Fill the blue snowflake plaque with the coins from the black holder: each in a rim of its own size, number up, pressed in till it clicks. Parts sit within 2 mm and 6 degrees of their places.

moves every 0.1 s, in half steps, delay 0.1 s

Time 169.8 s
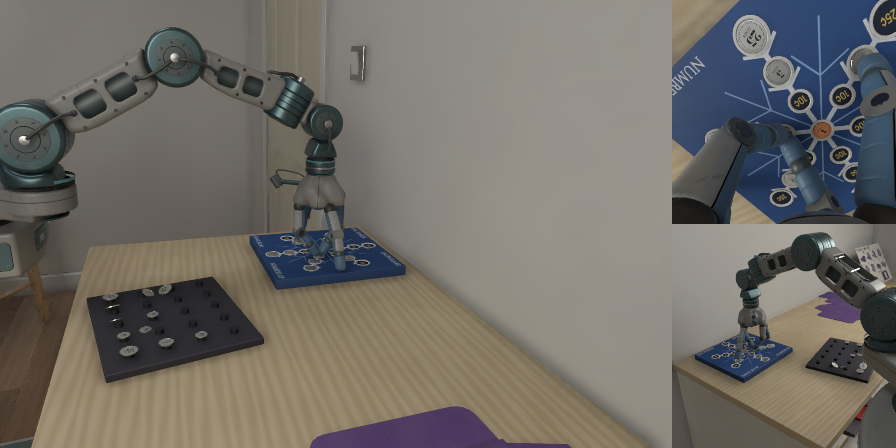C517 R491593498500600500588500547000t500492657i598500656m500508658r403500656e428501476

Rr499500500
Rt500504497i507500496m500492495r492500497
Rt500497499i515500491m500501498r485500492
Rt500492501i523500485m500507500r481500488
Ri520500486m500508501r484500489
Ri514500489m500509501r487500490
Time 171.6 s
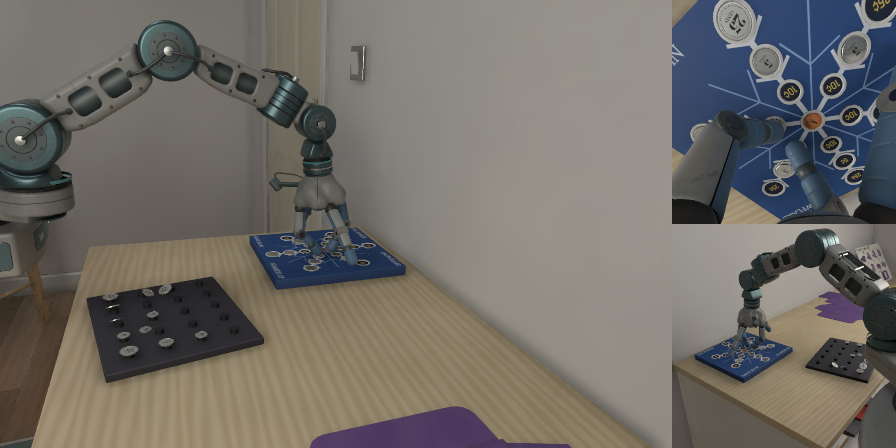C517 R493593499509599505588490547010t500488655i624500638m500516658r376500638e426499475

R498520500t500494503
Rt500492504
Rt500491505
R500514500t500490506
R500502500t500489506
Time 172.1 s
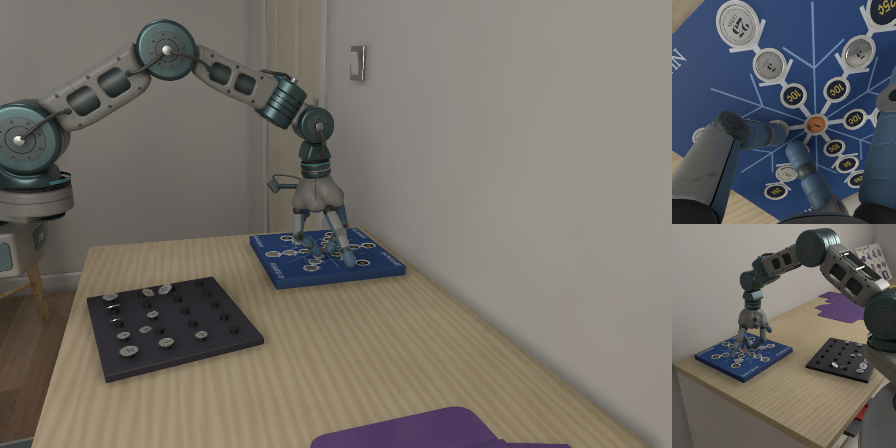C517 R493594499509599505588489546008t500489654i624500638m500516658r376500638e426498474

R499488498t500488506
R492470484t500488506
R482458463500500502500
R470466435t500503499
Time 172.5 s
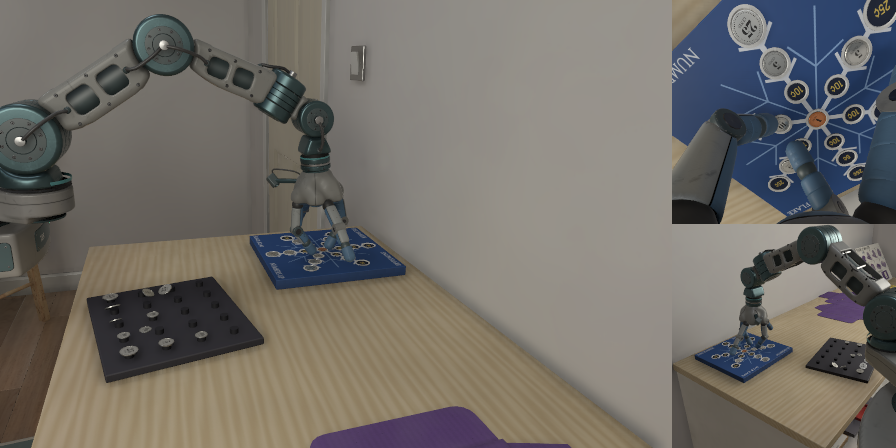C517 R491588495509600505588490547021t500477661i624500638m500516658r376500638e423494472

R459484412499500504500t500507497
R456494401497500503500t500507496
R454498399497500503500
R454500401499500504500
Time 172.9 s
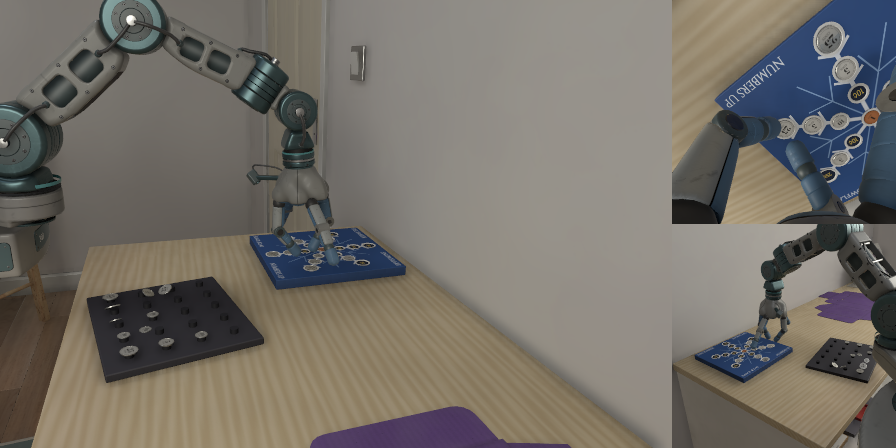C517 R482586475507600503588492547014t500484658i624500638m500516658r376500638e416487459

R454500399499500504500
R454498399499500504500e468486437
R454498401497500505500
R452498398
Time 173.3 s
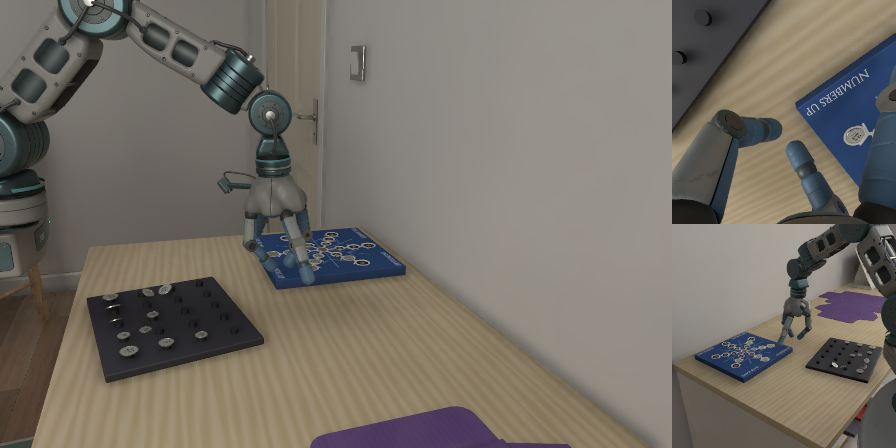C517 R474586456505600503588494547013t500484657i624500638m500516658r376500638e410483449

R454498401499500504500
R454498399499500504500
R454500399
R456500401497500503500
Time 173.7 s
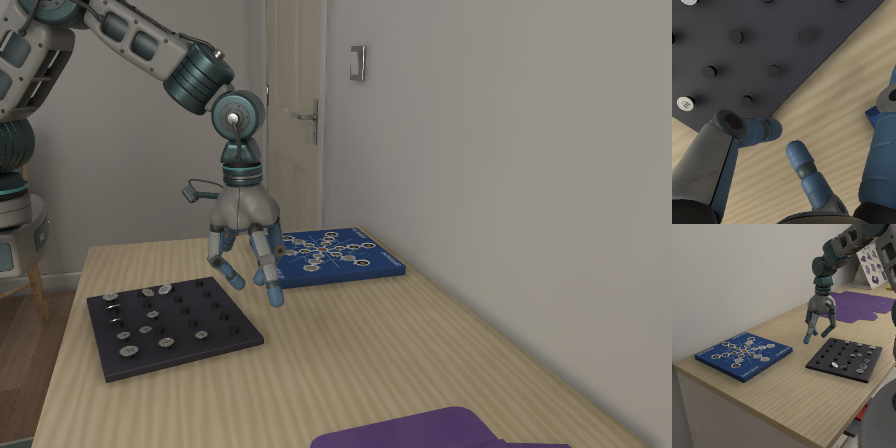C517 R462586432503600502588496547013t500484657i624500638m500516658r376500638e401480435

R455498403
R461498415499502504500
R468500429499502504500
R479500452497500503500
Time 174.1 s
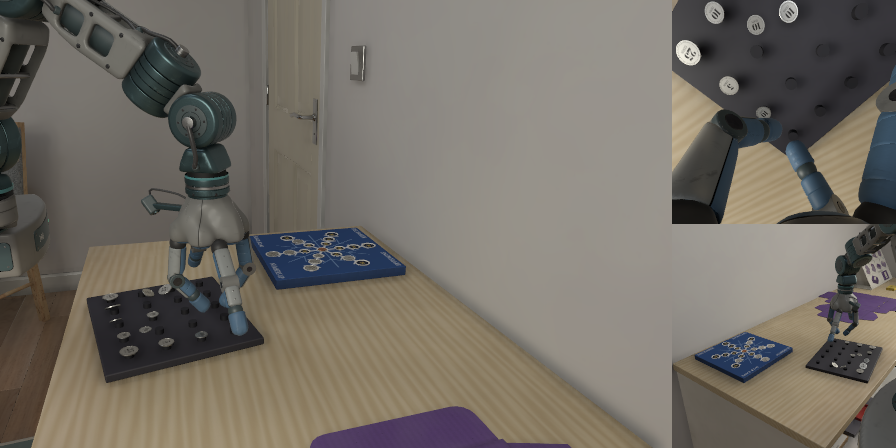C517 R454585414501600501588499547013t500484657i624500638m500516658r376500638e396479427

R487500470
R493498486
hold
hold
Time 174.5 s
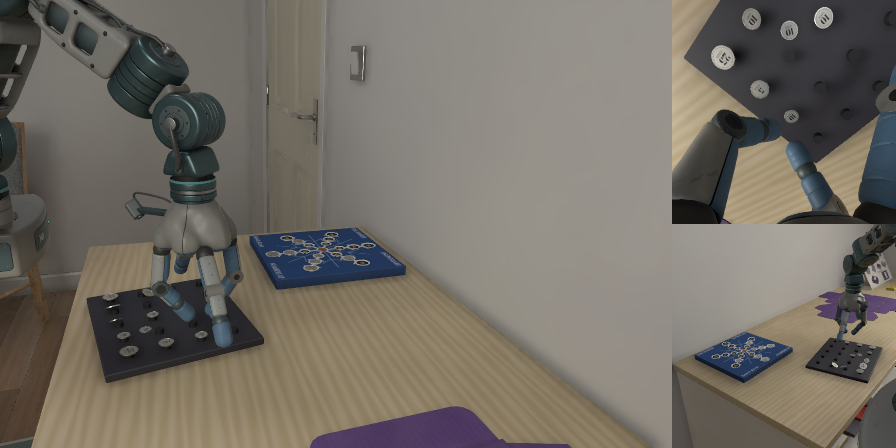C517 R452585410500600500588500547013t500484657i624500638m500516658r376500638e394479425

hold
hold
R498514510
R495526519
R498530516
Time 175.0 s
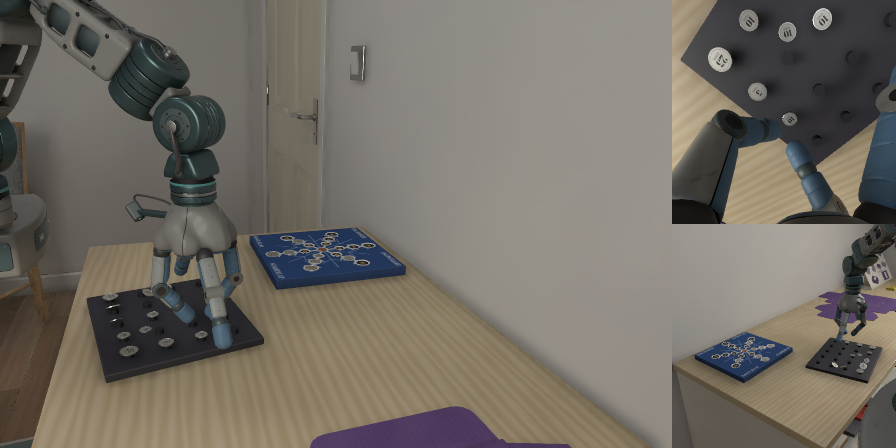C517 R451588412500600500588500547013t500484657i624500638m500516658r376500638e396479426

R499528506
R498522500
R500516498
R500510500
